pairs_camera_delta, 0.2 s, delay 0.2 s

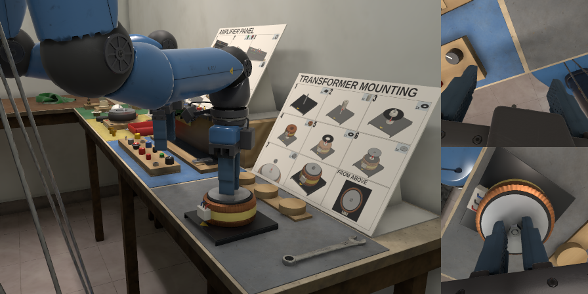R 17 74 772, 0 97 26, 32 -24 92, 20. L -135 -16 985, 1 97 26, -8 26 -96, 90. Base. Camera 350, -1 -97 -26

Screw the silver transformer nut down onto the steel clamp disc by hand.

R: position x=+0 y=+0 z=-1 rotation rx=-0.3 ry=-50.6 rz=-13.4 | base forward=+0 left=+0 turn_left=+0.0
